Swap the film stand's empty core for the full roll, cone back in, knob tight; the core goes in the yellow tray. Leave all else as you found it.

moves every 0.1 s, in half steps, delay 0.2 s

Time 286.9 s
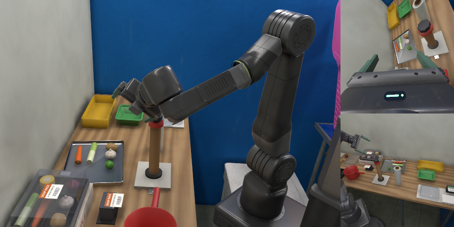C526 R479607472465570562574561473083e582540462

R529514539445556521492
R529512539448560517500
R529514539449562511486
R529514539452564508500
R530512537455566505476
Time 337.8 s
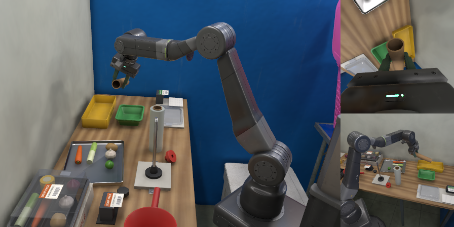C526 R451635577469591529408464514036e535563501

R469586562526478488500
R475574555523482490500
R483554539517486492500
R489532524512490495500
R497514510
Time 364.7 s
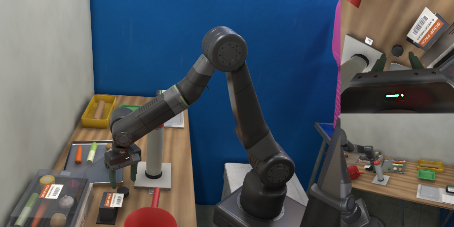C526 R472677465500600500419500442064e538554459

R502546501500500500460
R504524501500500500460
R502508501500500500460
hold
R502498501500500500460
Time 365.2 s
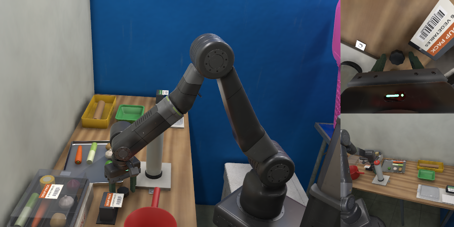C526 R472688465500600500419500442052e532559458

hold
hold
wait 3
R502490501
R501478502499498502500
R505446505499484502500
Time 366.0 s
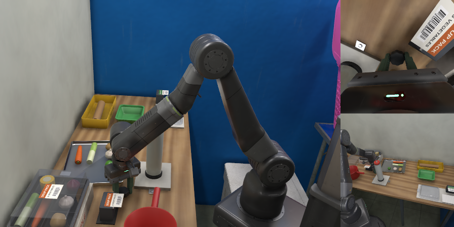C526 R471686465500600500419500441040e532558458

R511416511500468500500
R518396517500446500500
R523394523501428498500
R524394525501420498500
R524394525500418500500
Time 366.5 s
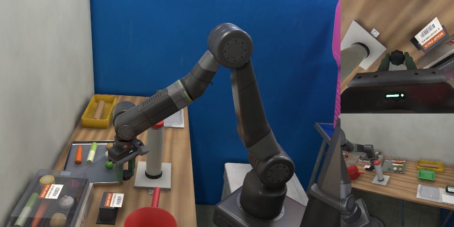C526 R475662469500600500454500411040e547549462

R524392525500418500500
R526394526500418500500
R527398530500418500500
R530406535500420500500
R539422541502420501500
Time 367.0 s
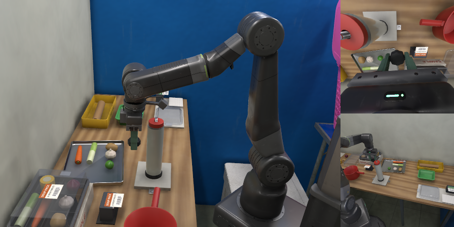C526 R481637476500600499521499402040e566543465

R547440550502420499500
R552460555501424498500
R550476554500434500500
R540488544500452500500
R526496528500470500500
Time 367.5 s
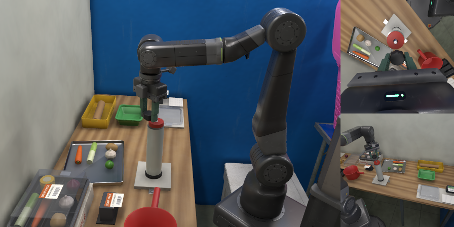C526 R493622489500600500579500439040e580540468

R513500514502486501500
hold
hold
hold
hold
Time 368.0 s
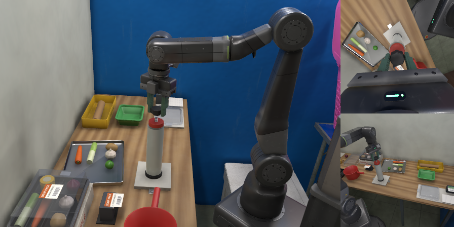C526 R497622493500600500587500451040e583540468

hold
R500502500
R500506500
R500510500
R502510501
R502510501
R502510501
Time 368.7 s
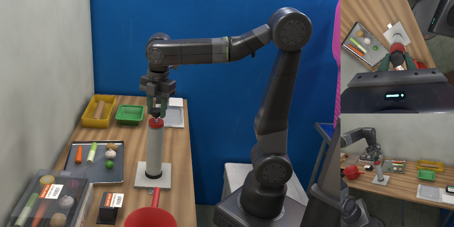C526 R496624493500600500587500451040e582540468

R500512500
R500510500
R502508501
hold
hold
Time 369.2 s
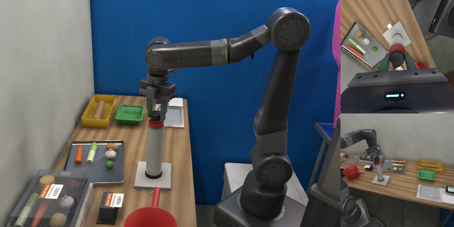C526 R496627493500600500587500450040e581540468

R500500500500544500500
R500500500500588500500
R500500500500606500500
R500500500500608500500
R500500500500608500500
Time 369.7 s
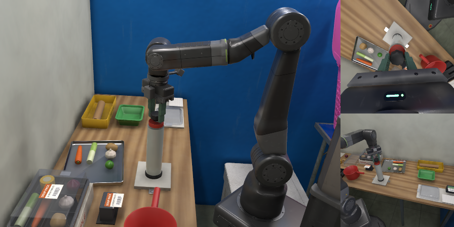C526 R496627493500600500542500409040e581540468

R500500500500608500500
R500500500500608500500
R500500500500608500500
R500500500500608500500
R500500500500608500500
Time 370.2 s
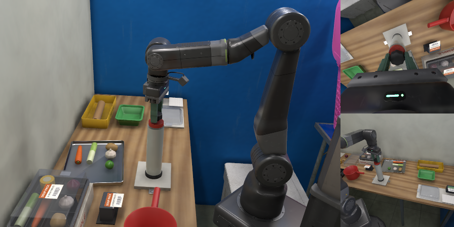C526 R496627493500600500454500411040e581540468

R500500500500608500500
R500500500500608500500
R500500500500608500500
R500500500500608500500
R500500500500608500500
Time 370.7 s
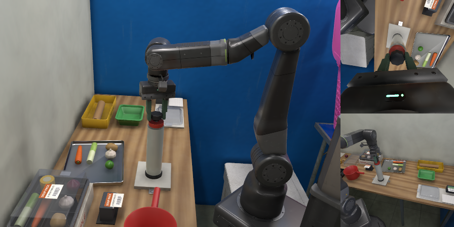C526 R496627492500600500400500492040e581540468

R500500500500608500500
R500500500500608500500
R500500500500608500500
R502500501500608500500
R502500501500600500500
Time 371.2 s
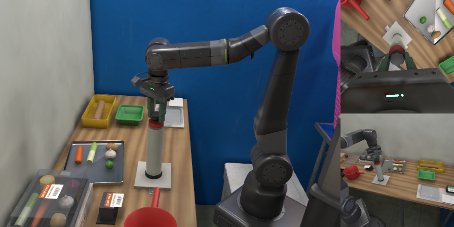C526 R496627492500600500449500586040e581540468

R502500501500562500500
R502500501500522500500
hold
hold
R502500501500500500513
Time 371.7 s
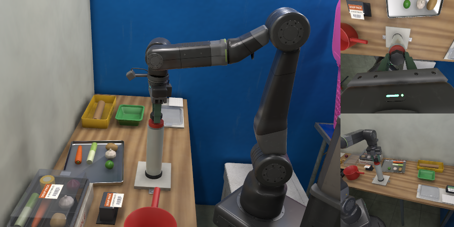C526 R496627493500600500484500599040e581540468

hold
hold
hold
R500500500500492500500
R500500500500452500500
R500498500500408500500
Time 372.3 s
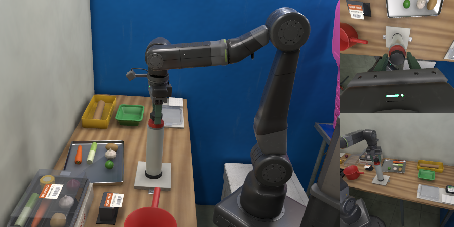C526 R496627493500600500482500598053e581540468

R502498501500388500500
R502500501500384500500
R502500501500384500500
R502498501500384500500
R502498501500384500500
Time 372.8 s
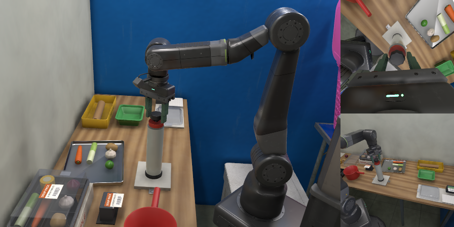C526 R496627493500600500404500530053e581540468

R500500500500382500500
R500500500500382500500
R502500501500384500500
R502498501500384500500
R502498501500384500500
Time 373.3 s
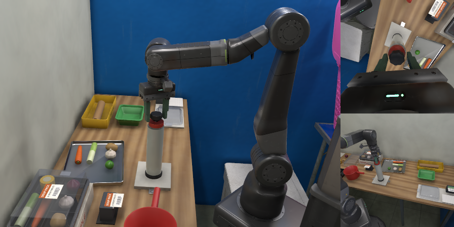C526 R496627493500600500430500429053e581540468

R502500501500384500500
R502500501500384500500
R500500500500384500500
R500498500500384500500
R502500501500382500500
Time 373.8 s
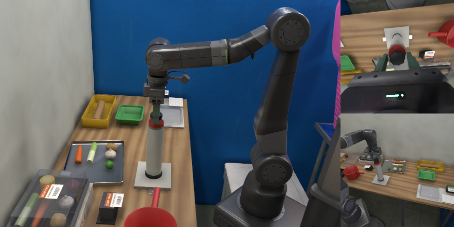C526 R496627492500600500531500405053e581540468

R502500501500382500500
R502500501500384500500
R500498500500384500500
R502498501500384500500
R502500501500384500500
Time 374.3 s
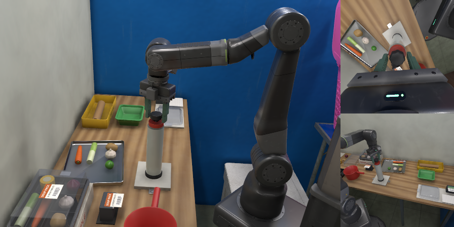C526 R496627492500600500596500473053e581540468

R502500501500384500500
R499500502500382500500
R500498500500382500500
R502498501500392500460
R502500501500432500460
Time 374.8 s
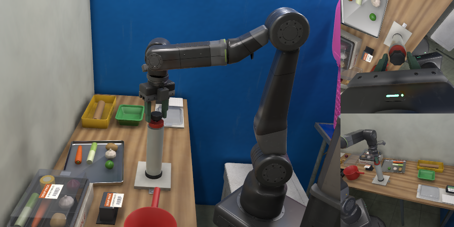C526 R496627492500600500560500580053e581540468

R502500501500476500460
R502500501499496502460
R502498501499500502490
R502498501500500500490
R502498501500510500490
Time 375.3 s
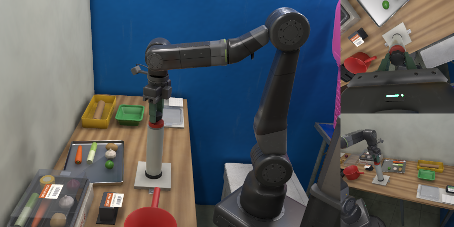C526 R496627493500600500543500590039e581540468

R502498501500550500500
R502500501500592500500
R502500501500612500500
R502500501500616500500
R500500500500618500500
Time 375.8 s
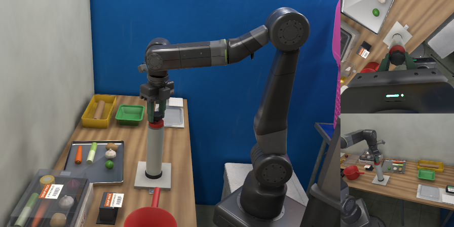C526 R496627493500600500590500543039e581540468

R500500500500618500500
R500500500500616500500
R500500500500616500500
R500500500500618500500
R500500500500618500500
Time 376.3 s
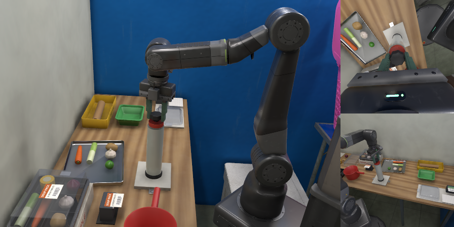C526 R496627493500600500580500440039e581540468

R500500500500616500500
R500500500500616500500
R500500500500618500500
R500500500500618500500
R500500500500616500500
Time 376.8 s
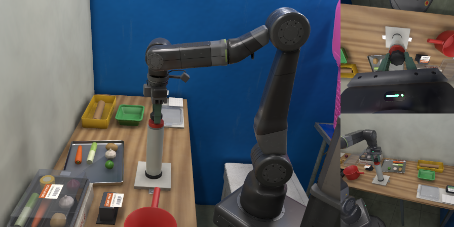C526 R496627493500600500483500402039e581540468

R499500502500616500500
R499500502500618500500
R499500502500618500500
R499498502500616500500
R499498502500616500500
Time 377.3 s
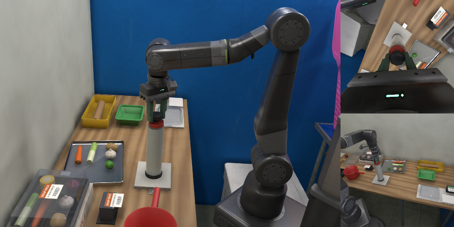C526 R496627492500600500408500460039e581540468

R499498502500618500500
R501500502500618500500
R501500502500616500500
R501500502500616500500
R501500502500618500500
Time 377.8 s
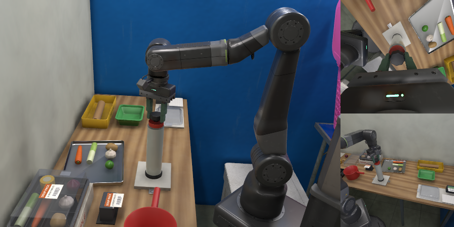C526 R496627492500600500422500563039e581540468

R502500501500610500500
R502500501500568500500
R502498501500524500500
hold
hold
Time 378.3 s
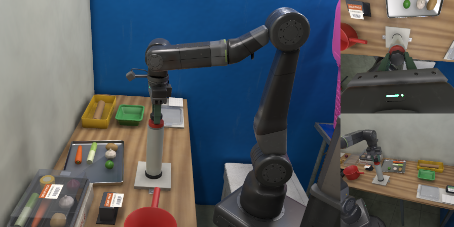C526 R496627493500600500485500599039e581540468

R502498501500500500513
hold
hold
hold
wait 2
R502500501500492500500
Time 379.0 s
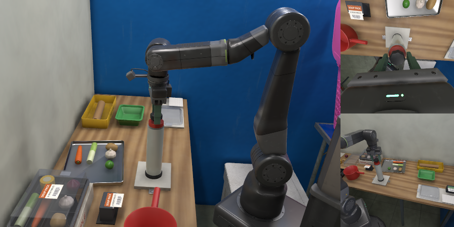C526 R496627493500600500485500599052e581540468

R502500501500452500500
R500500500500408500500
R500500500500388500500
R502500501500384500500
R502500501500384500500
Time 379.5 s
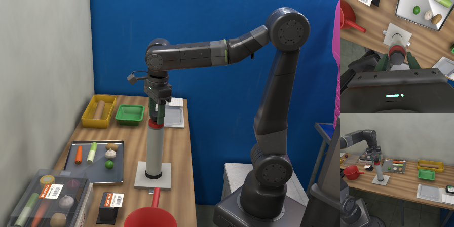C526 R496627493500600500427500568052e581540468

R502498501500384500500
R502498501500382500500
R502498501500382500500
R500500500500384500500
R500500500501384498500
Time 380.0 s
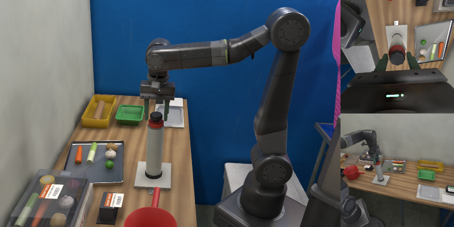C526 R496627493500600500403500476052e581540468

R502500501501384498500
R502500501500384500500
R502500501500384500500
R502498501500382500500
R500498500500382500500
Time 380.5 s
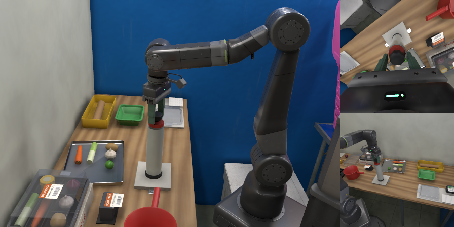C526 R496627493500600500476500403052e581540468

R500500500500384500500
R502500501500384500500
R502500501500384500500
R502498501500384500500
R502498501500384500500
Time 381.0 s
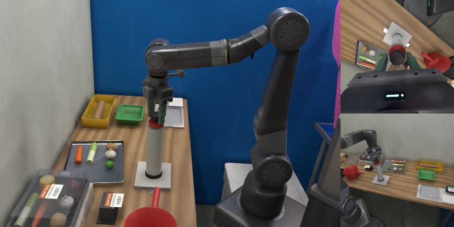C526 R496627493500600500575500434052e581540468

R502500501500384500500
R500500500500382500500
R500500500500382500500
R502498501500384500500
R502498501500384500500
